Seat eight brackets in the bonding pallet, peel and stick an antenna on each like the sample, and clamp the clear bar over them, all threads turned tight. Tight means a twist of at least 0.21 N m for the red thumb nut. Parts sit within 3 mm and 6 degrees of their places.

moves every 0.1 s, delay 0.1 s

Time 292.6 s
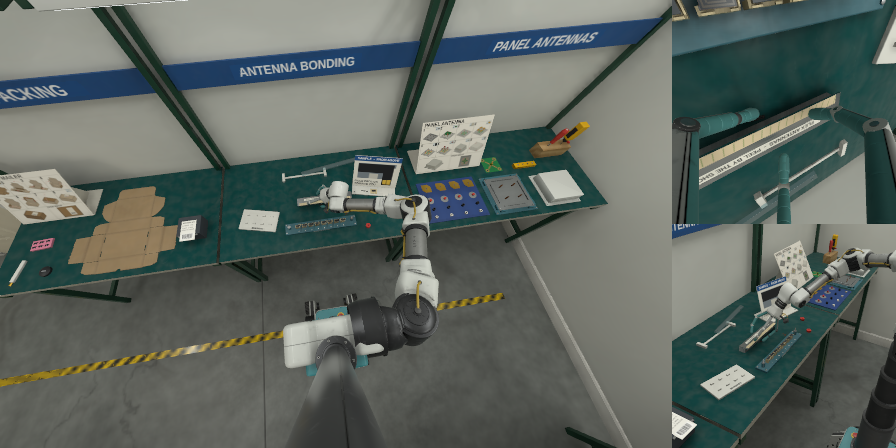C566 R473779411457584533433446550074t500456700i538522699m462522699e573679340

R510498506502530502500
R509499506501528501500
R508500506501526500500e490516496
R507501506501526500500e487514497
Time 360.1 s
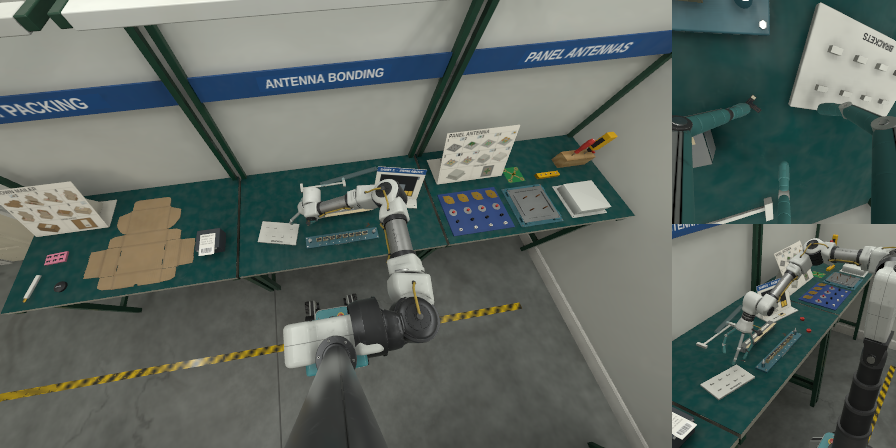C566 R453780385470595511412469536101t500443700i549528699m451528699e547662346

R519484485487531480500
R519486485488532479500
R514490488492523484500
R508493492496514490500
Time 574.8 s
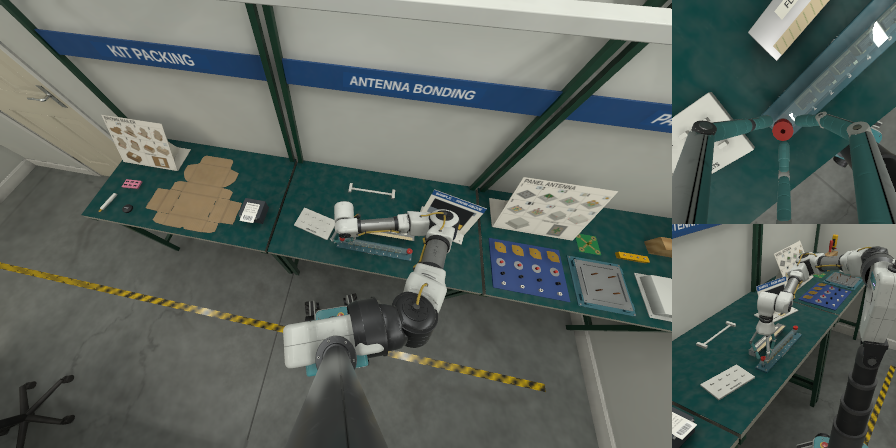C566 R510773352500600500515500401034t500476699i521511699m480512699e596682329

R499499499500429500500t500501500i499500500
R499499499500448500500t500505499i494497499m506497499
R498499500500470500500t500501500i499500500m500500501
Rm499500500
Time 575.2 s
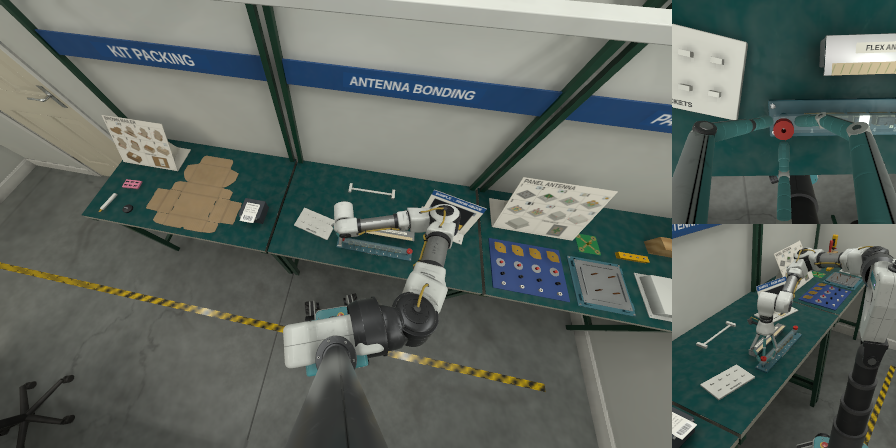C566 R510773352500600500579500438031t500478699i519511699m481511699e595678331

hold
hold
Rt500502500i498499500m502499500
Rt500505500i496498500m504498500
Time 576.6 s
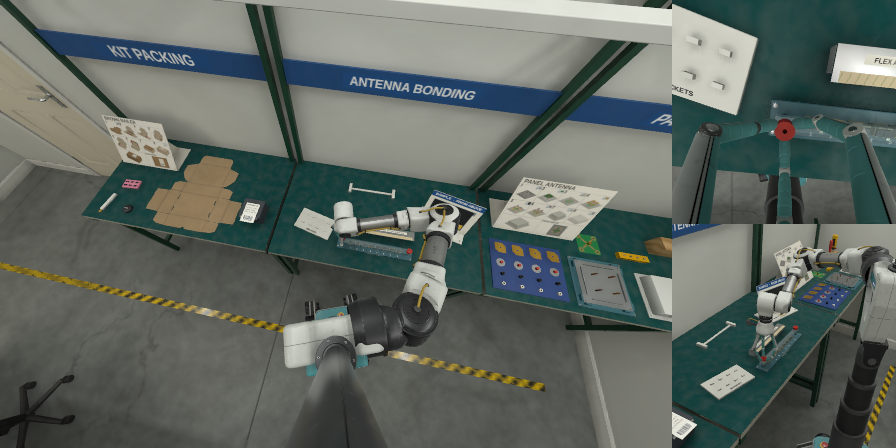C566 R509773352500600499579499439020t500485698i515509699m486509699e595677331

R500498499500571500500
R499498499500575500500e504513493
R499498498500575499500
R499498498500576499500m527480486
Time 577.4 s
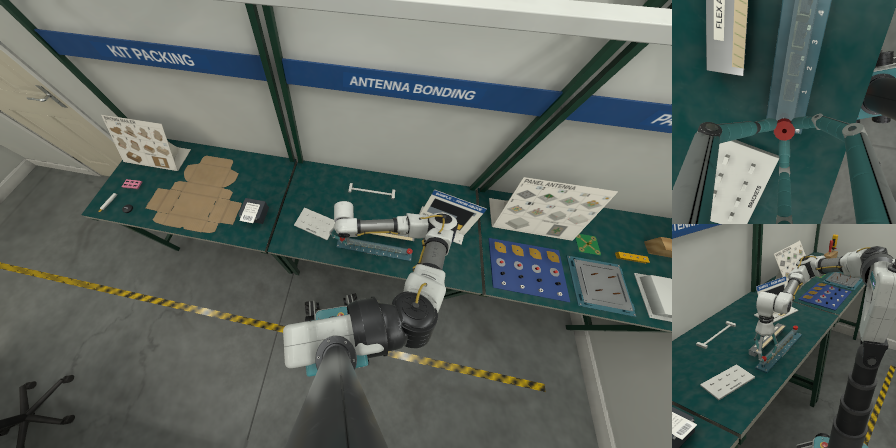C566 R509773352500600500439500420020t500484698i515509699m486509698e596687327

R499498499500576500500t500529488i466480483m532477482e501515492
R499498499500576500500m533477482
R499498499500576499500i466479483
R498497499500576499500
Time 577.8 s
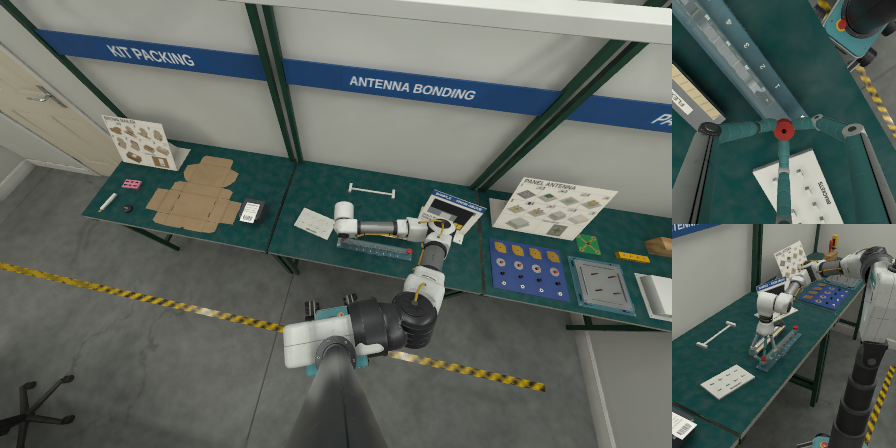C566 R509773352500600500401500490020t500484698i515509699m486508698e596692325

R498498499500576500500
R498498498500576500500
R499498498500576500500e499517489
R498497499500576500500
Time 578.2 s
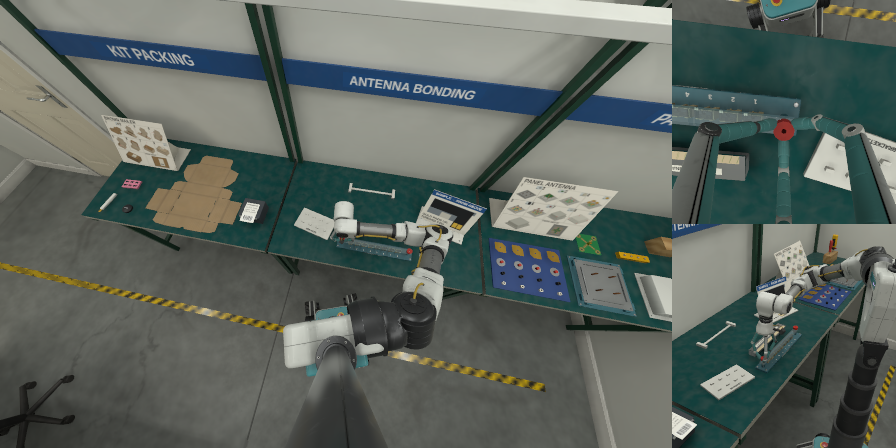C566 R509773352500600499424500565020t500484698i514509699m486508698e595698322

R498497499500576499500t500528488i468478483m533477482
R498497499500576499500
R498497499500576499500
R498497499501576500500t500530488i467478482m533476481
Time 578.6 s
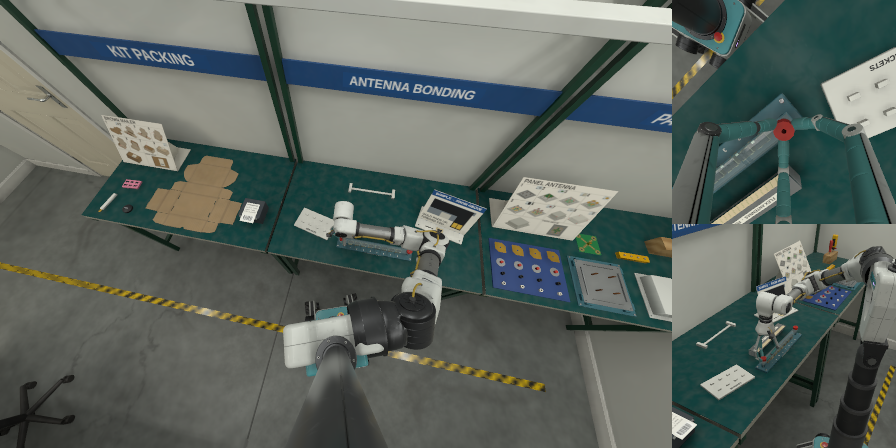C566 R509773352500600499496501600020t500484698i514509699m485508698e594704318

R498497498501576500500i466477482m534475481e494521485
R498497498501576500500
R498497499500576500500
R498497499500576500500
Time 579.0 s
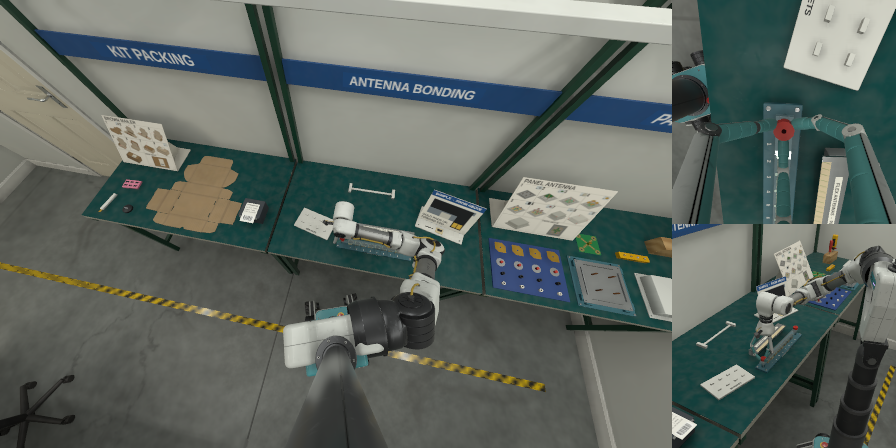C566 R509773352500600500570500572020t500484698i514509699m485508699e591712313

R498497499500572500500e488523484
R498497499500553499500
R498497499500531499500
Rt499529488i467476482m533475481
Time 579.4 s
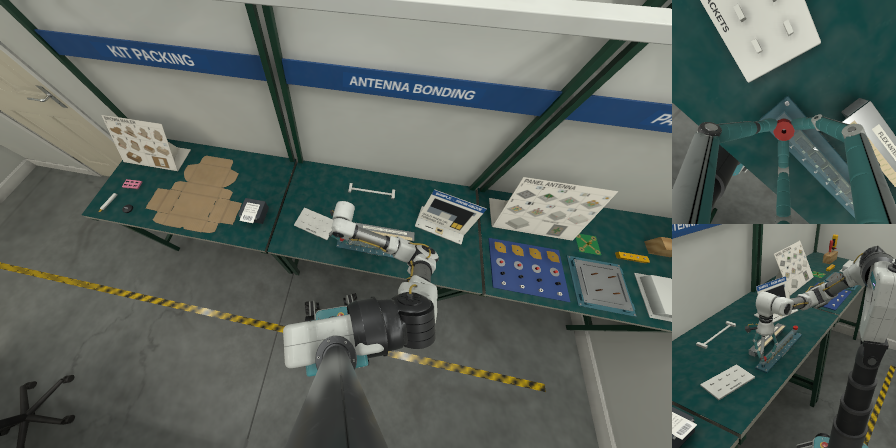C566 R509773352500600499600500509020t500484698i514509699m485508699e587719309

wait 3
Rt500523492i474482488m526481487
Rt500508498i491494497m509493497
Rt500499500i501500500m499500500
Rt500499500i501500500m499500500
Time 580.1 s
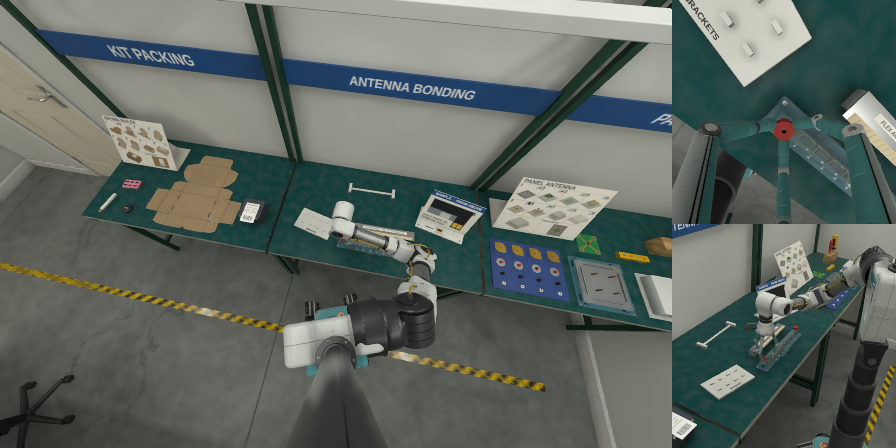C566 R509773352500600499600500502022t500483699i515509699m485508699e586720308

R499498499t500498500i501500500m499500500
Rt500498499i501500499m499500499
Rt500497499i502501499m498500499
Rt500498500
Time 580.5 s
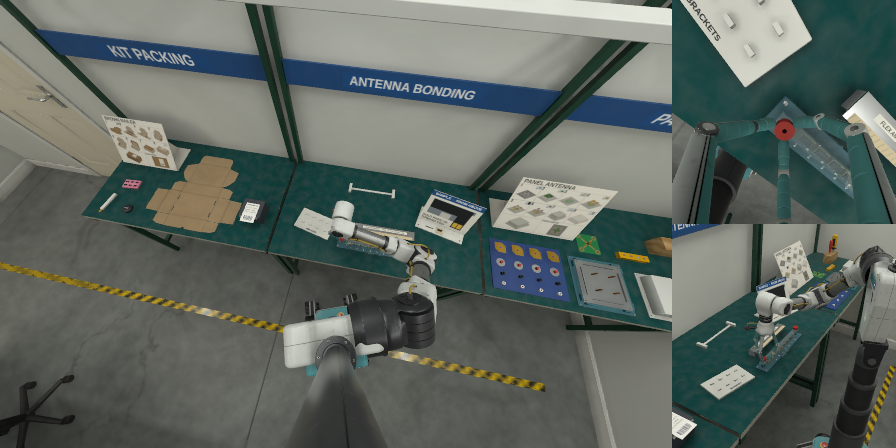C566 R509773352500600499600500502027t500481698i518510699m482510699e586720308

R499499499500497500500
R499499499500478500500t500499501i501501501m499501501
R499499499500456500500t500498501i501501501m499502501
R500499499500438500500m499502501
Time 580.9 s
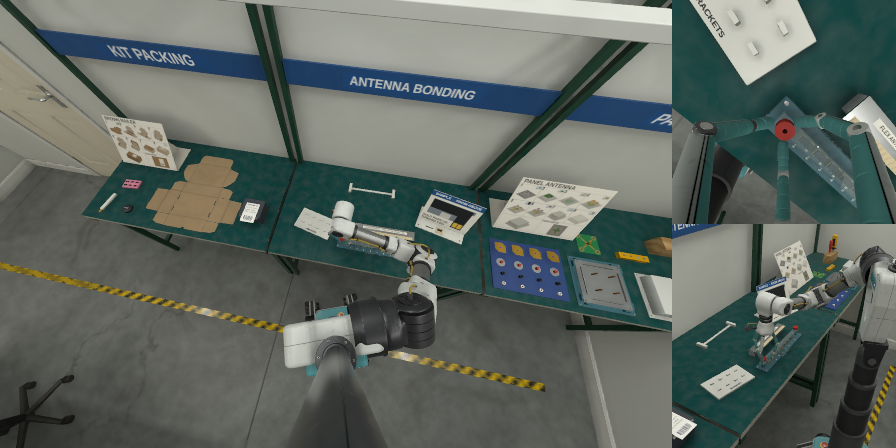C566 R509773352500600499599500513031t500478699i519512699m480510699e587720309

R500499499500429501500i501500500e517473516
R500499499500426501500t500499500
R500499499500425501500
R499499498500424500500
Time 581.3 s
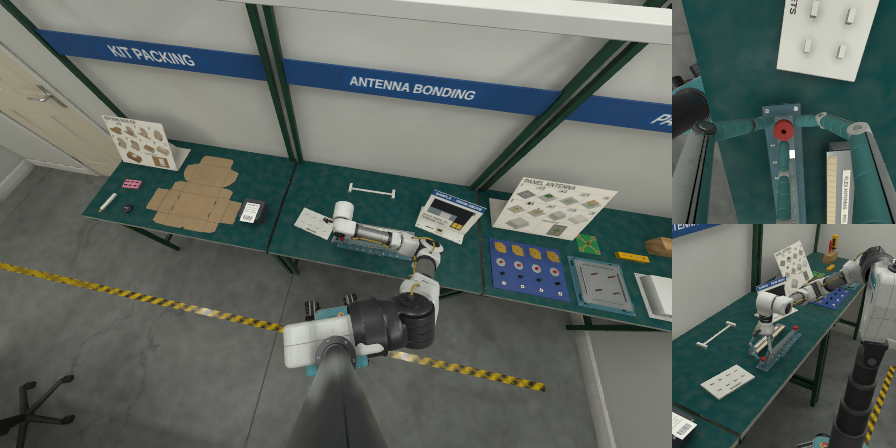C566 R509773352500600500564500577034t500477699i520512699m480511700e591713313

R499499499500424500500
R499499499500424500500e510475513
R500499499500424500500
R500499499500424500500
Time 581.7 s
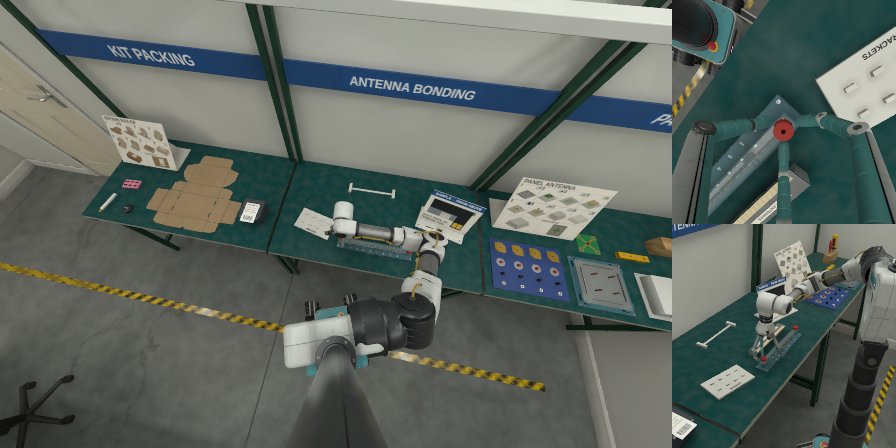C566 R509773352500600500488500599034t500476699i521512699m480511700e594706318

R499499498499424500500
R499498499500425500500
R499498499499425500500
R499498499500425500500
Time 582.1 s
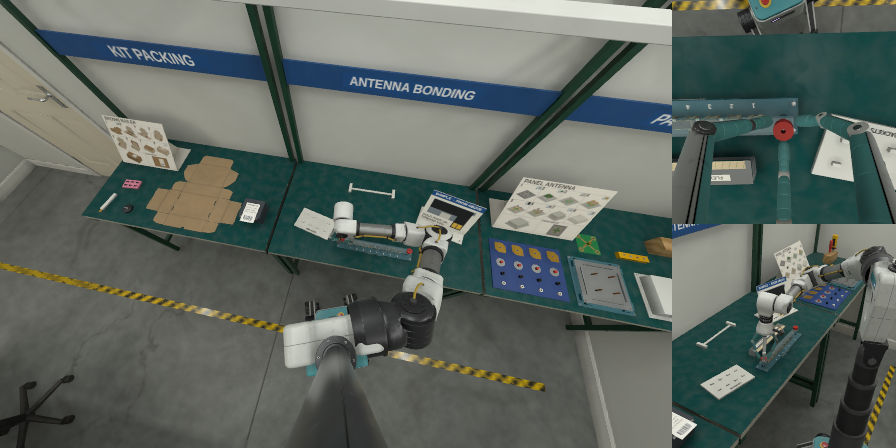C566 R509773352500600500420500560034t500476699i521512699m480511700e595699321

R499499499500424500500e505478510
R499499499500424500500
R500499499500424500500
R500499499500424500500
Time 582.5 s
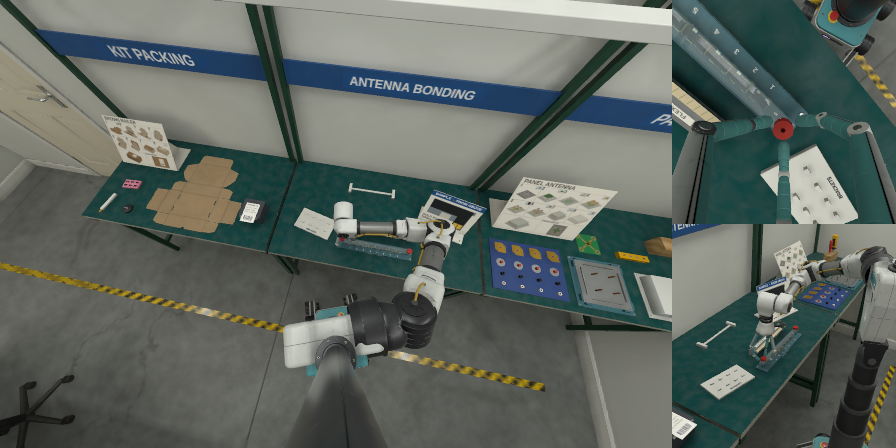C566 R509773352500600500402500483034t500476699i521512699m480511700e596693325

R500499499500424500500
R499499499500425500500
R499499499500425500500
R499499499500425500500
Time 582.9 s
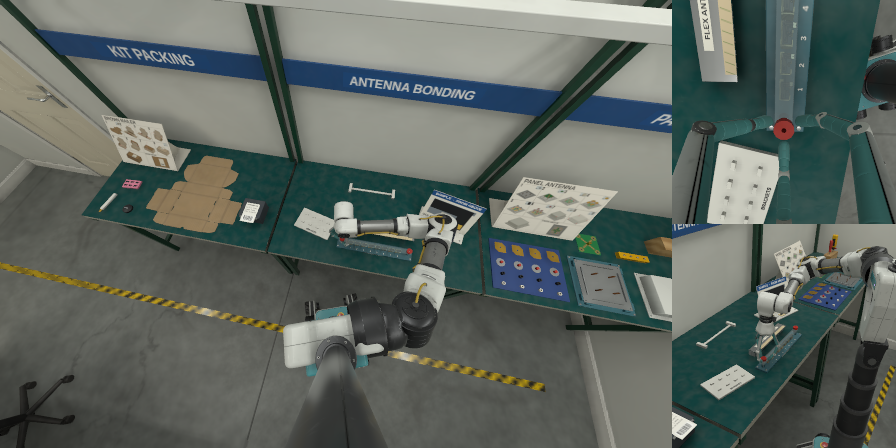C566 R509773352500600500445500417034t500476699i521512699m480511700e596687327

R500499499500424500500e501481507
R499498499500424500500
R499498499500424500500
R499499499500424500500
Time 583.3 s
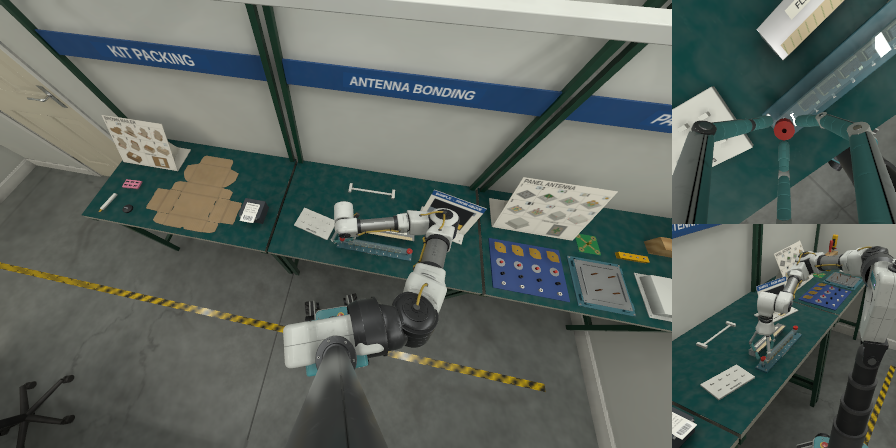C566 R509773352500600500523500403034t500476699i521512699m480511700e596682330

R500499498500428500500
R500499499500447500500
R499498499500469500500
R499499499
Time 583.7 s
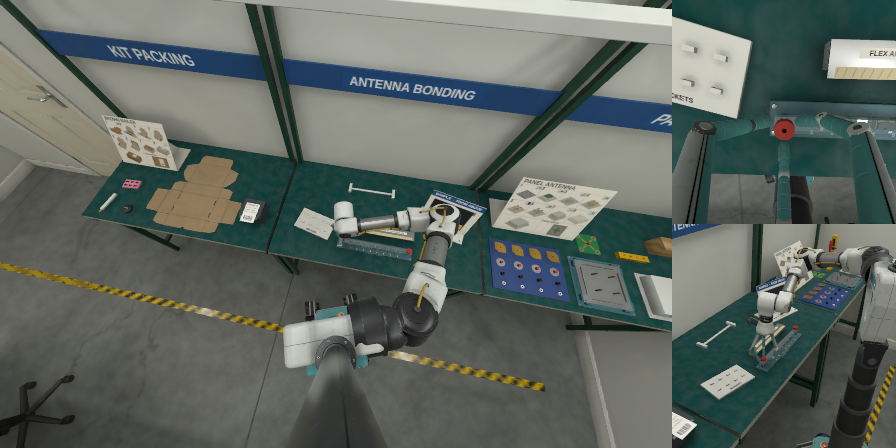C566 R509773352500600500580500441034t500476699i521512699m480511700e595678331

Rt500502500i498499500m503499500
Rt500504500i496498500m504497500
Rt500504500m504497500
Rt500504500i496498500m504497500
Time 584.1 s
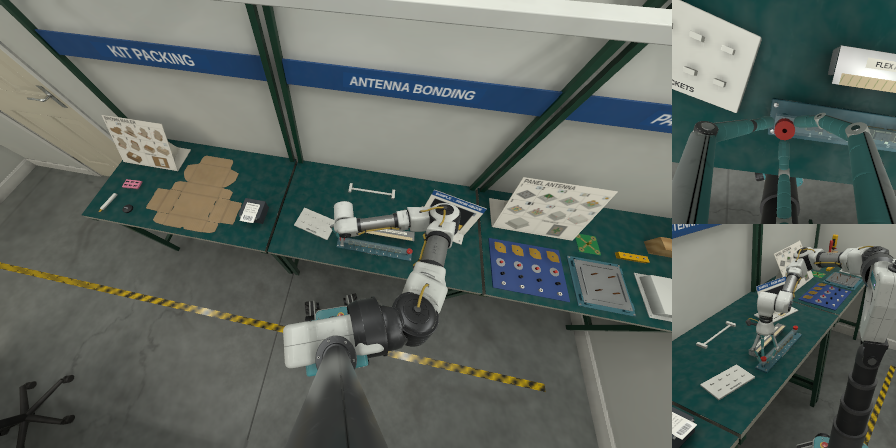C566 R509773352500600500584500446028t500479699i518511699m483510700e595677332

Rt500504500i496498500m504498500
Rt500501500i499500500m501500500
Rt500512496i483490494m517490493
Rt500524490i468482485m532481484
R499499499500504500500t500529487i463478480m538478479
R499498499500522500500t500526489i465481482m536480481
R499498498500544500500m536479481
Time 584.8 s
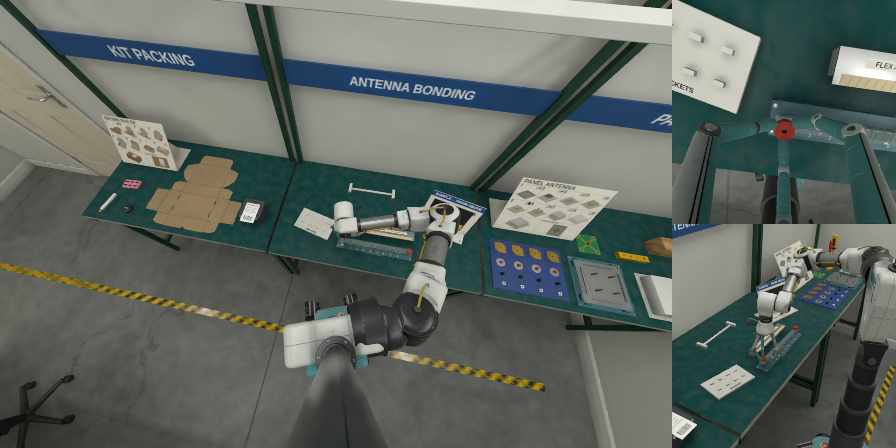C566 R509773352500600500584500446020t500484698i515508699m485508699e595677331

R499498498500562500500t500527489i462481481m538477479e504511494
R499498498500571500500t500520493i470487487m529481486
R499498498500575500500
R499498498500576499500t500523491i466486484m532478483
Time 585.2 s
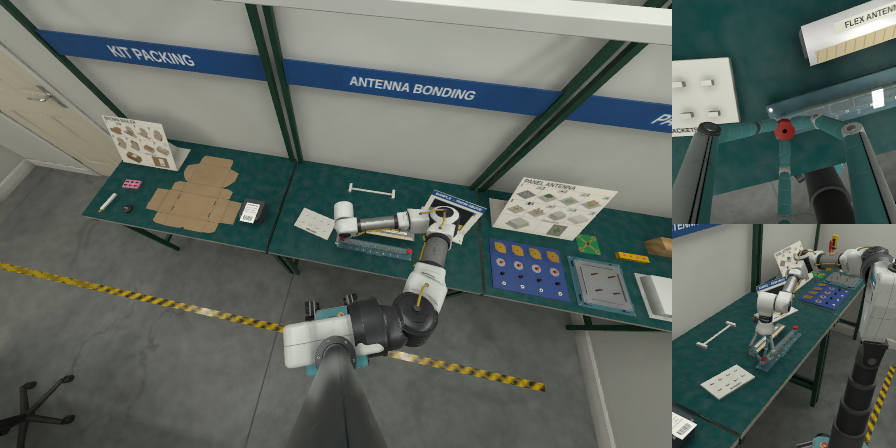C566 R509773352500600499544500410020t500484698i516507699m486509699e596680330

R499498498500576499500t500526489i462484481m536477480
R499498498500576499500t500528488i461483480m538476479
R498498498501576500500e502515492
R498498498501576500500t500529488i460482479m539476478
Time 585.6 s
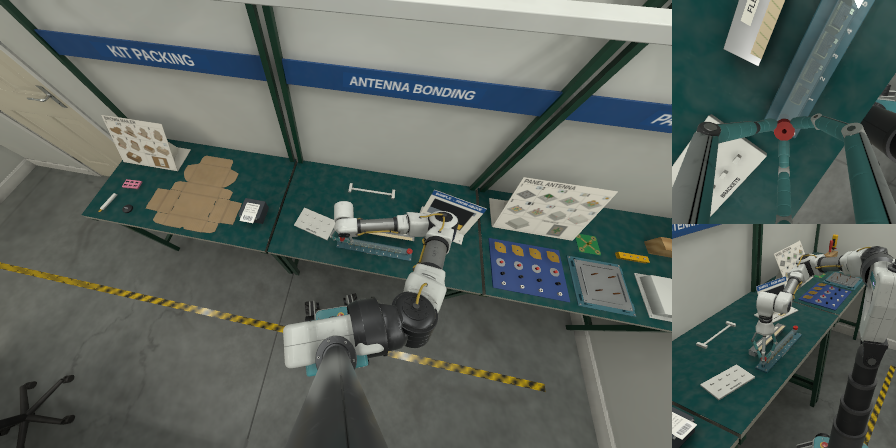C566 R510773352500600499465499406020t500484698i515508699m486508699e596686328

R498498498500576500500
R498498499500576500500m540475477
R498498499500576500500i459483479
R498498499500576499500
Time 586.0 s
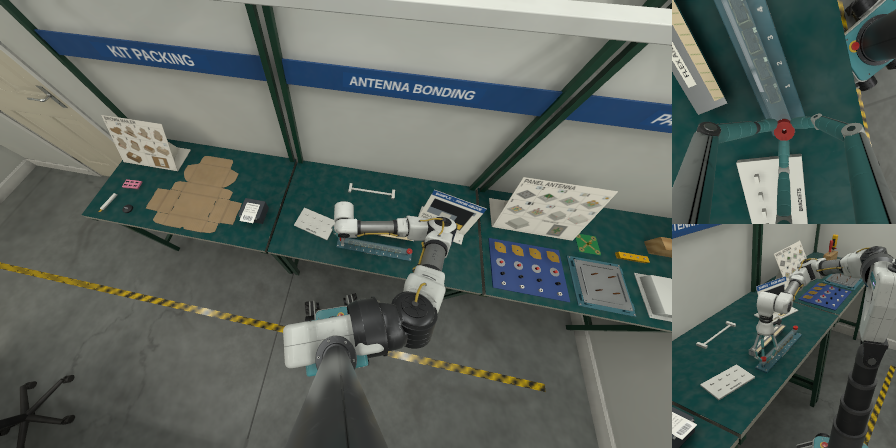C566 R509773352500600500408500461020t500484698i515508699m486508699e596691325

R498497499500576499500e499516491
R498497499500576500500m540476478
R498498499500576500500
R498498499500576500500
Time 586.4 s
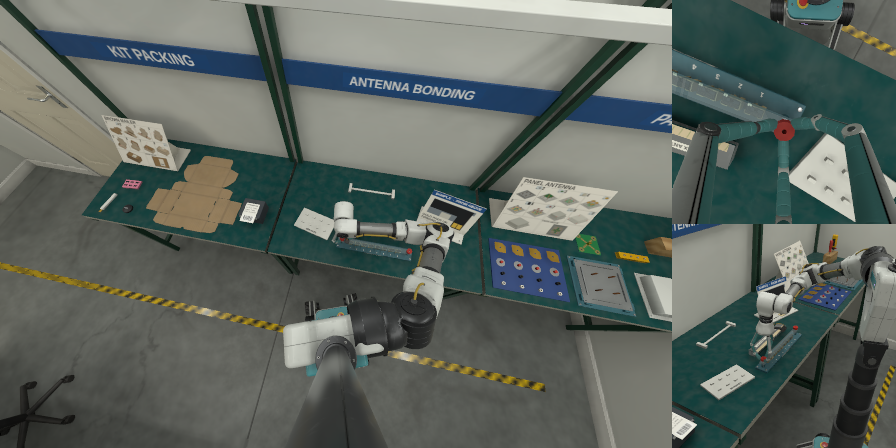C566 R509773352500600499409500541020t500484698i514508699m485508699e595697322

R498498500500576499500e497518490
R498497500500576499500
R498497500500576499500
R499497500501576500500
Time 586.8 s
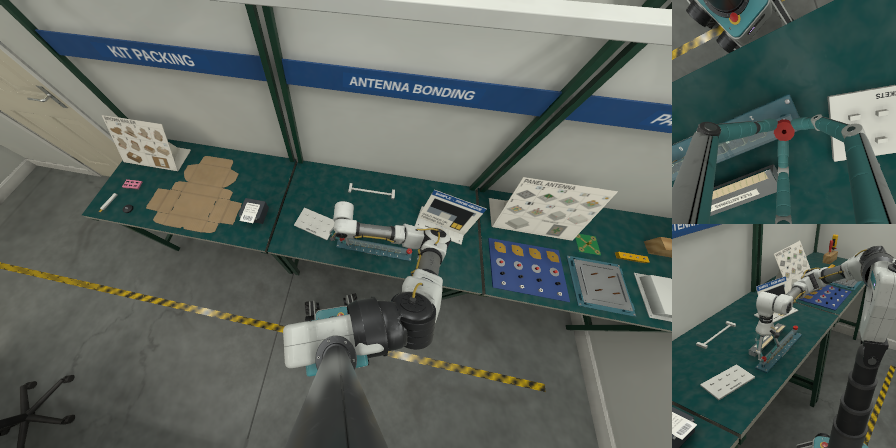C566 R509773352500600499467501594020t500484698i514508698m485507699e594703319

R499497499501576500500
R499497499501576500500e495521486
R499497499500576500500
R499497499500576500500
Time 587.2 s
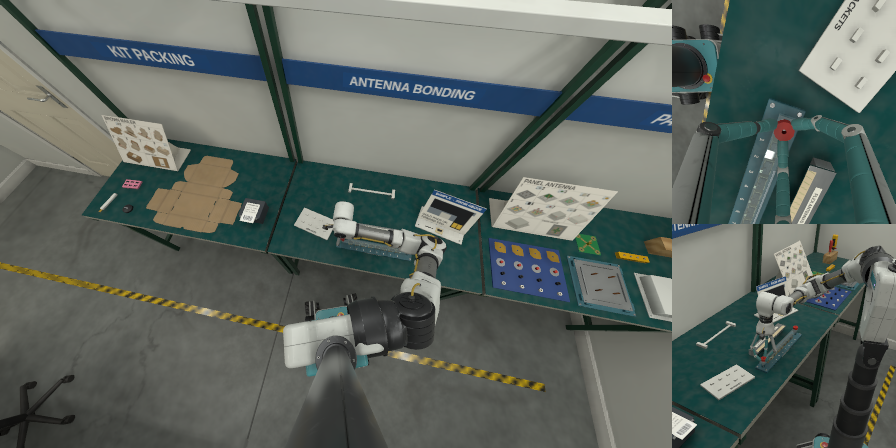C566 R509773352500600500546500589020t500484698i513509698m485507699e592710315

R500497499500576500500t500528489i461481480m541478478
R500497499500572499500e488523483
R500498499500553499500
R499498498500531499500
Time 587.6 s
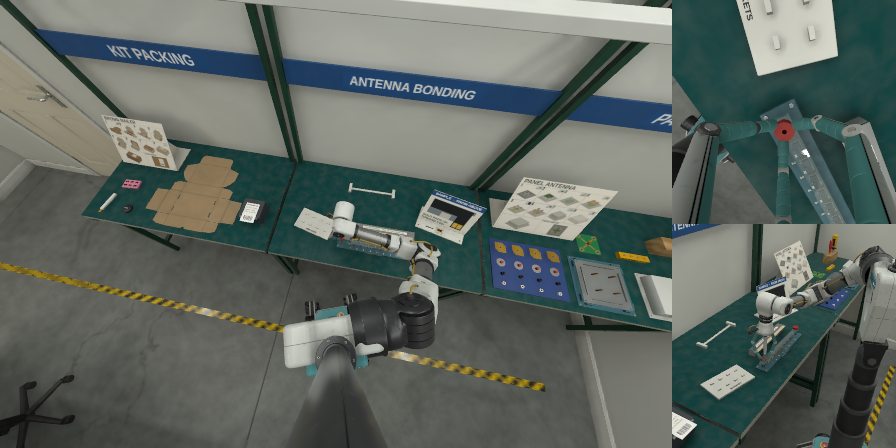C566 R509773352500600500596500528020t500484698i514509699m485508699e589717310

Rt500527489i462482480
hold
hold
hold
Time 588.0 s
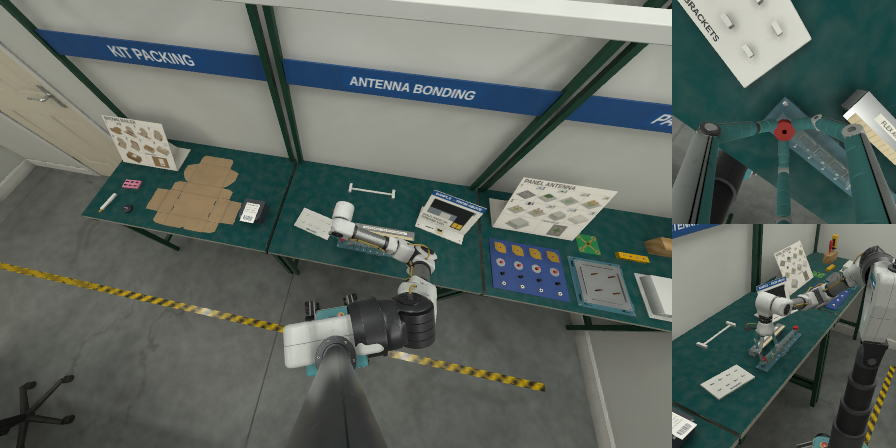C566 R509773352500600499600500501020t500484698i514509699m485508699e587720308

Rt500521492i469486486m531482485
Rt500507498i489495496m511494496
Rt500499500i501500500m499500500
Rt500499500i501500500m499501500
R500498499t500498500i501501500m499501500
Rt500498500i501501500m498501500
Rt500498500m498501500
hold
Rt500499500i502501500m497501500
Rt500498501m498501500
R499499499500497500500t500497501i502501500
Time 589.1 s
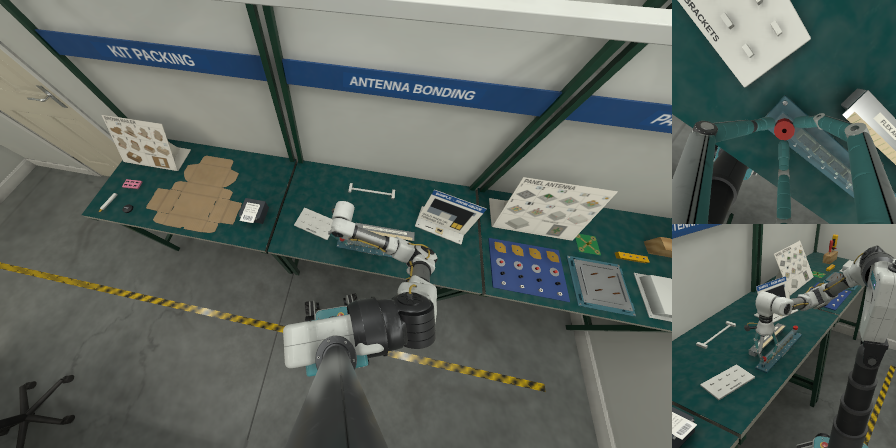C566 R510773352500600500600500501030t500480698i519511699m480511700e587720308

R499499499500478500500
R499499499500456500500i501500500m500501500
R499498499500437501500e516476515
R499498499500428501500
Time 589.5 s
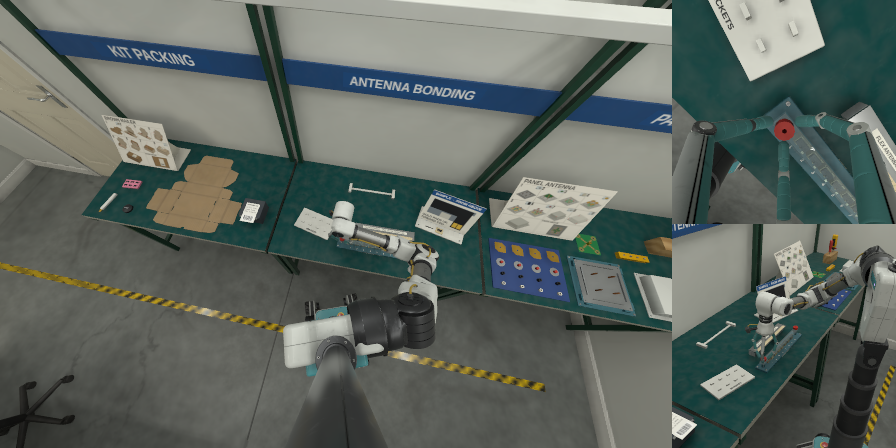C566 R510773352500600500596500527034t500477699i520512699m480512700e588718310

R499499499500425501500t500499500
R500499498500425500500
R500499498500425500500e512474515
R500499499500425500500
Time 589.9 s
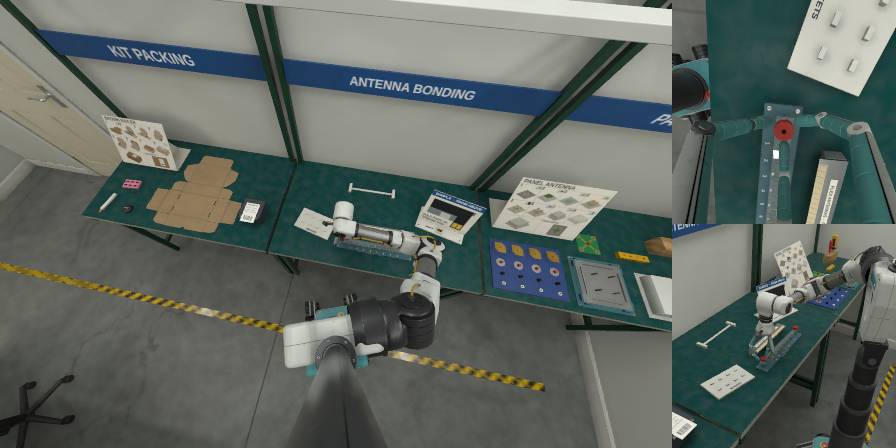C566 R509773352500600500548500588034t500476699i520512699m480512700e592711315

R499499499500424500500
R499499499500424500500
R499498499500424500500
R499498499499424500500
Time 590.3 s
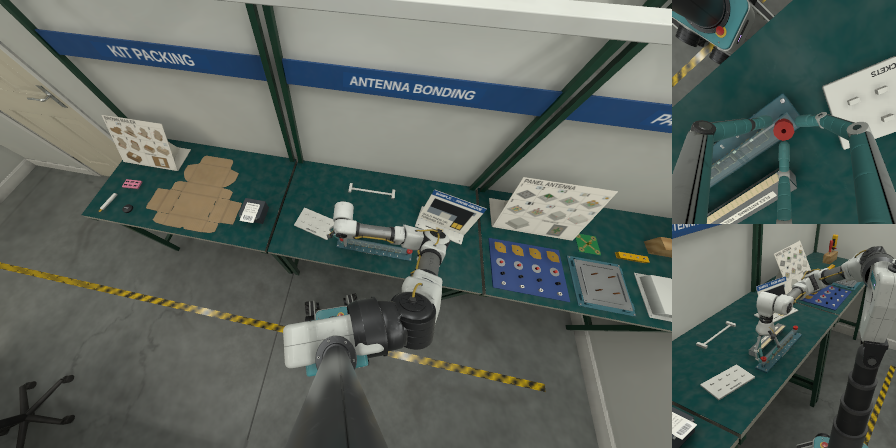C566 R509773352500600500469500595034t500476699i520512699m480512700e594703319

R500499499499424500500e506477511
R500499499499424500500
R499499499500424501500
R499499499500424501500
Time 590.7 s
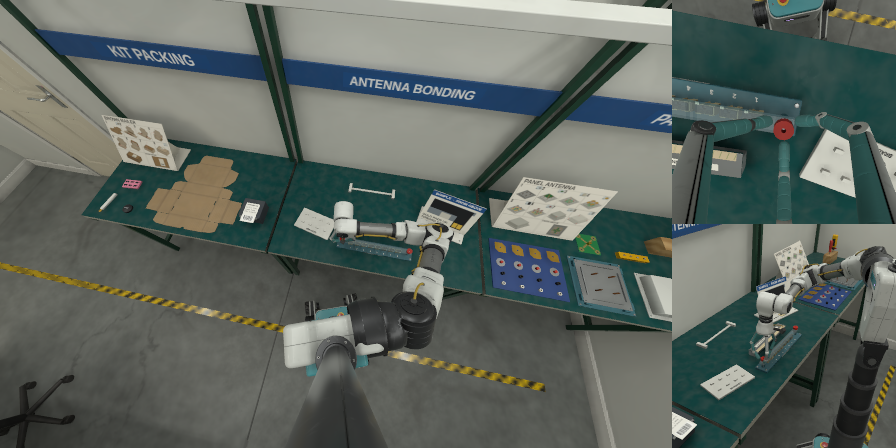C566 R510773352500600500410500543034t500476699i520512699m480512700e596697323

R499499499500424500500
R499499499500424500500
R499499499500424500500
R499498499500424500500e503480508
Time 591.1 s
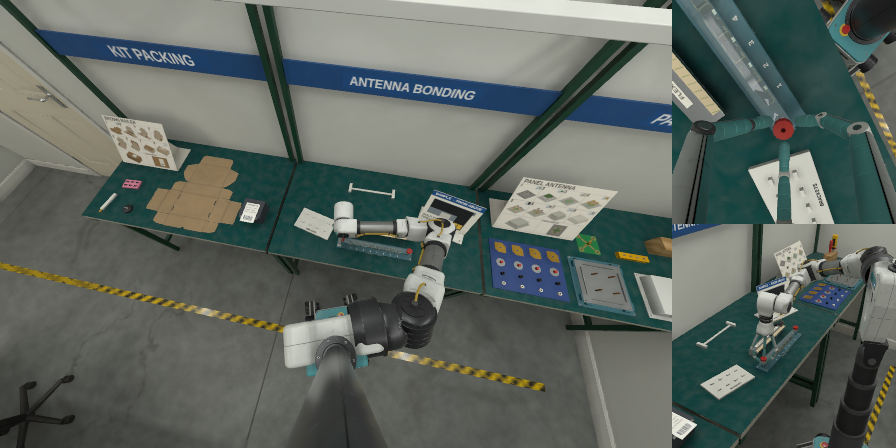C566 R509773352500600500407500463034t500476699i520512699m480512700e596691325

R500498499500424500500
R500498499500424500500
R499499499500425500500
R499499499500425500500
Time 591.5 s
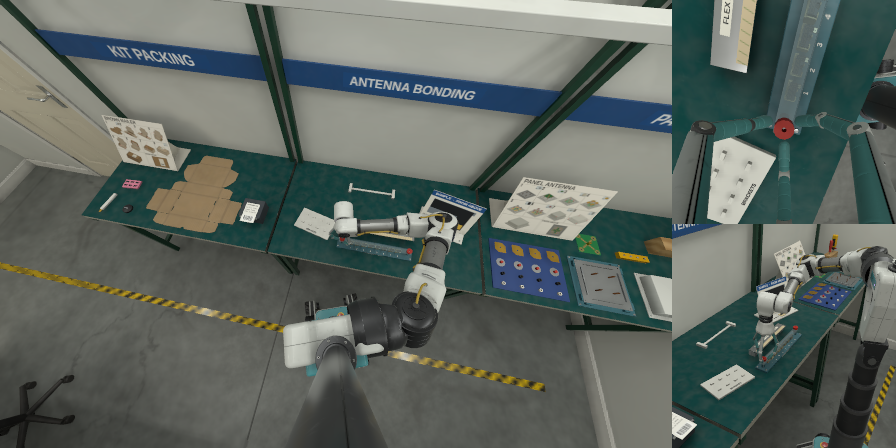C566 R509773352500600500463500407034t500476699i520512699m480512700e596686328

R499499499500424500500
R499499499500424500500e501481507
R499499499500424501500
R500499498500428500500t500501500m500499500
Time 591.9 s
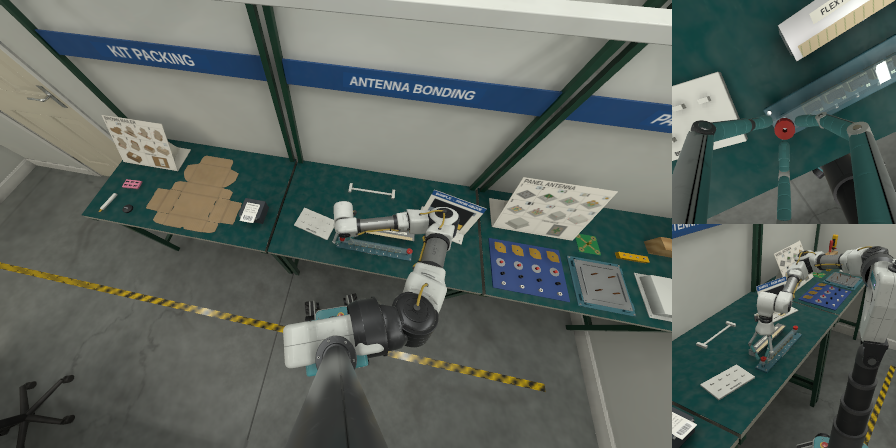C566 R509773352500600500542500409034t500476699i520512699m480512700e596681330

R500500499500447500500t500503499i495497499m506496498
R500500499500469500500t500501500i499500500m500499500
hold
Rt500499501i502501501m497502501
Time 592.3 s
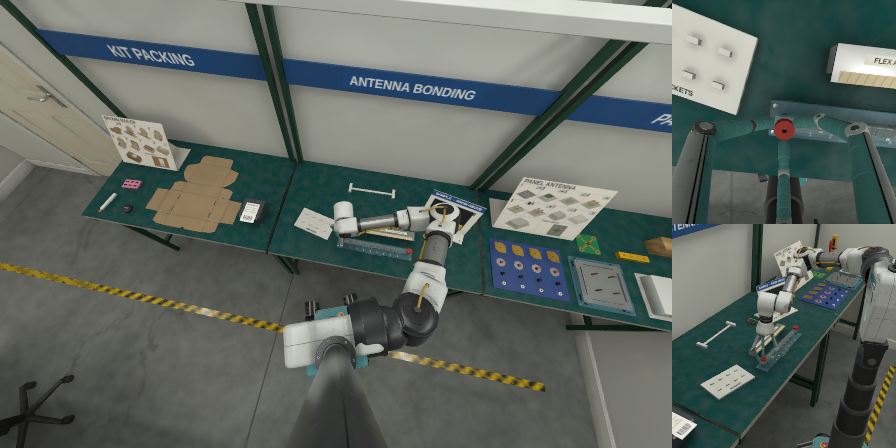C566 R509773352500600500583500445030t500478699i518510699m482510699e595677332

hold
Rt500502500i498499500m503499500
R499499499t500505500i495497500m504498500
Rt500505500m504497500
Rt500505500i496497500m504497500
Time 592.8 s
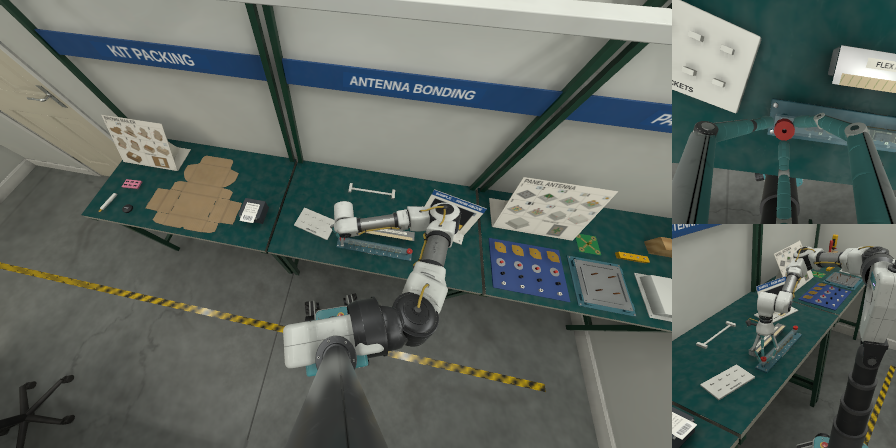C566 R509773352500600500584500446028t500479699i517510700m483510700e595676332

Rt500505498i493496497m507496497
Rt500517494i478487491m522488491
R499499499500503500500t500527489i465480482m534481483
R499499499500522500500i465480482
R499499499500544500500
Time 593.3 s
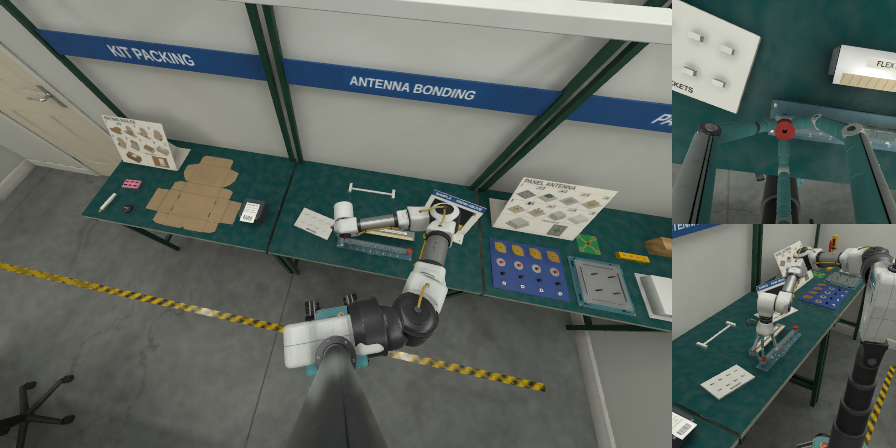C566 R509773352500600499583500445020t500484698i515508699m486508699e595676332

R500498499500563500500i464480482
R500498499500571500500t500525490m533482484
R500498499500575499500m534482483e504515492
R499498498500576499500
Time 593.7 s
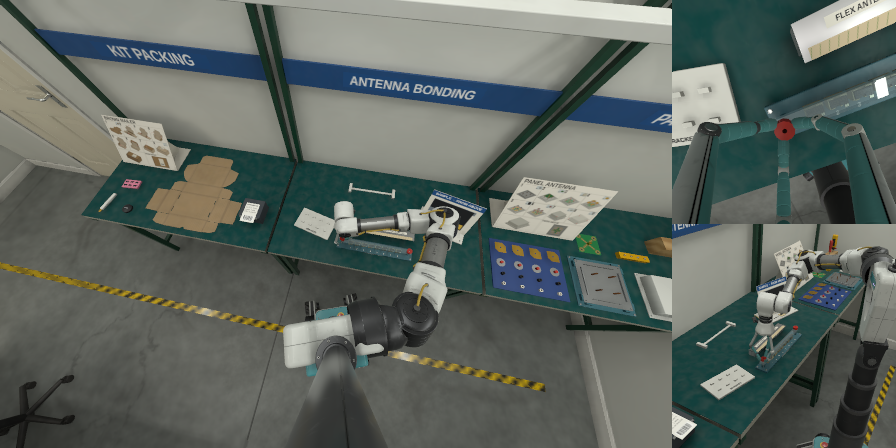C566 R509773352500600499535500406020t500484698i515509699m486507699e596680330

R499498498500576499500
R499498498501576500500t500526490i464479481
R499498498501576500500e503514492
R499498498500576500500
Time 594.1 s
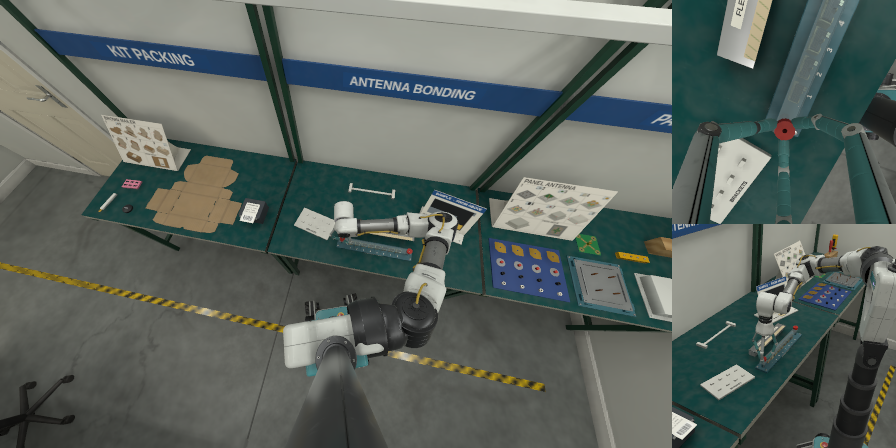C566 R509774352500600500456500410020t500484698i515508699m486507699e596686328

R499498498500576500500
R499498498500576500500
R498498498500576499500
R498498498500576499500m535483483
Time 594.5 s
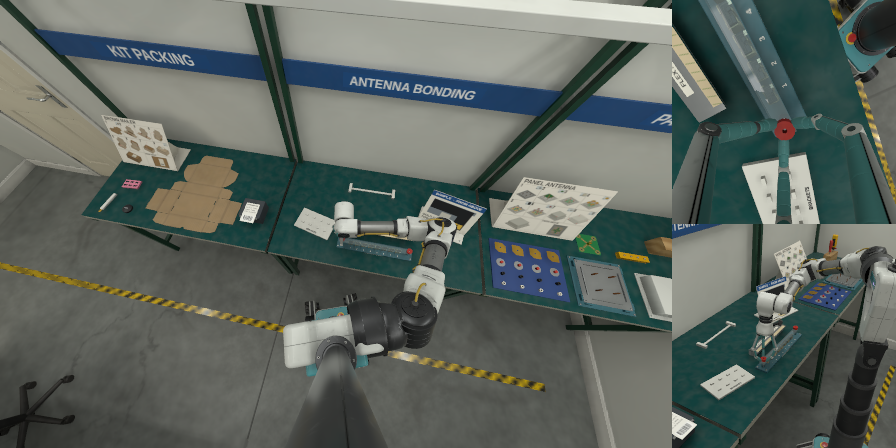C566 R510774352500600500404500471020t500484698i515508699m486507699e596691325

R498498498500576500500e499516491
R498498498500576500500
R498498498500575500500
R497498498500575500500
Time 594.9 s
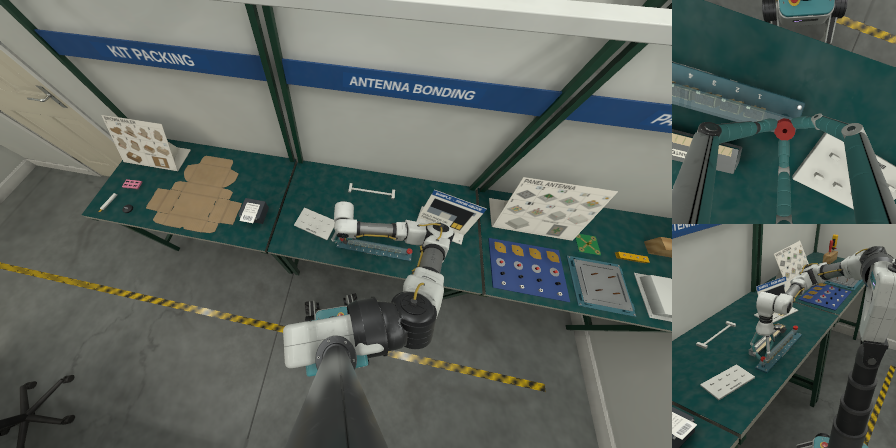C566 R510774352500600500413500550020t500484698i515508699m486508699e596696322

R497498498500576500500
R497498499500576500500
R497498499500576500500e496519488
R497498499500576500500
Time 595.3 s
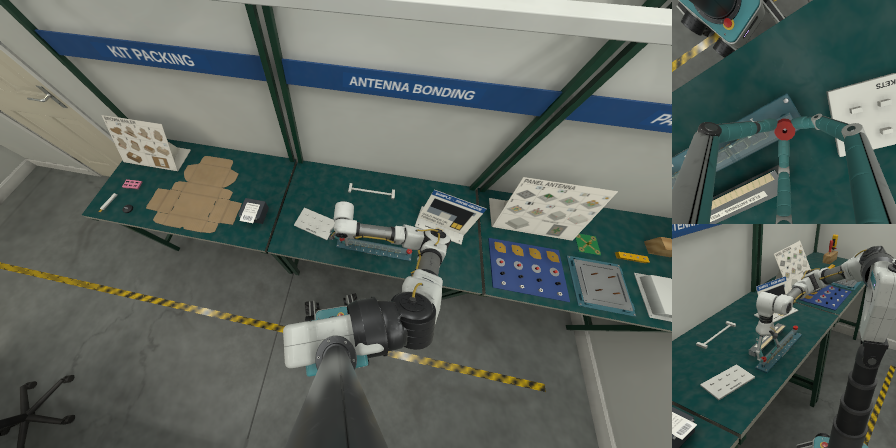C566 R509774352500600499476501597020t500484698i515508699m486508699e594703319

R497498499501576499500
R497498500501576499500
R498498500500576499500
R498498500500576500500t500525490i463480481m535484483e491523485
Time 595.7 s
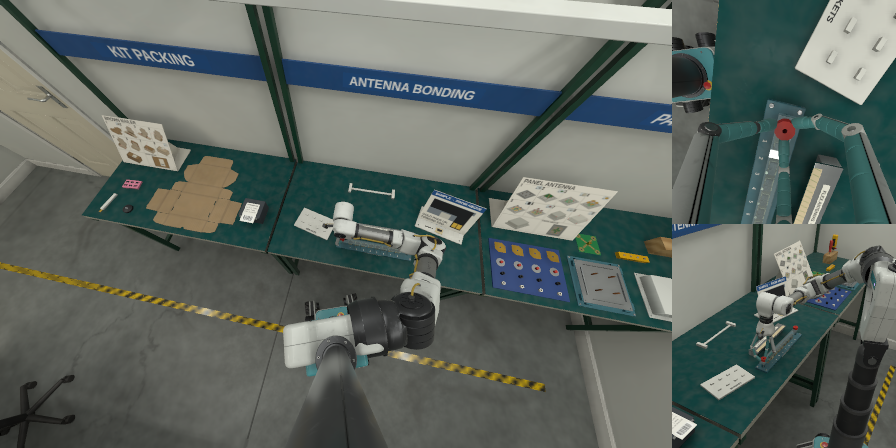C566 R509774352500600500555500584020t500484698i515508699m486508699e592710315

R498498500501576500500
R498498500501572500500
R499498500501553500500
R499498500500532500500m536483482
